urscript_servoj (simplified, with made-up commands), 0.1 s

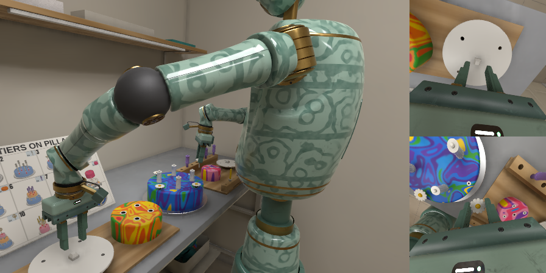R joints 19 48 -43 122 77 -106 56, 339 -233 949, 12 8 -99, 49 -87 -1, 32. L joints 72 45 -106 67 105 -67 28, 487 365 895, 0 0 -100, 27 96 0, 36. Torso joints 473. Base. Camera 55 821 1292, 24 -95 -21, -97 -26 6
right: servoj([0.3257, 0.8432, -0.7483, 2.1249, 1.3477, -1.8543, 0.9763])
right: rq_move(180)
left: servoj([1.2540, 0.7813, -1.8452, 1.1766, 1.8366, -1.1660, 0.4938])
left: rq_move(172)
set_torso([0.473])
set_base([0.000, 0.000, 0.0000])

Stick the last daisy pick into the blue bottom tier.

right: servoj([0.3974, 0.7162, -0.8073, 2.0415, 1.3207, -1.9110, 1.0176])
right: rq_move(193)
left: servoj([1.2541, 0.7819, -1.8452, 1.1779, 1.8368, -1.1659, 0.4942])
set_base([0.000, 0.000, -0.0004])
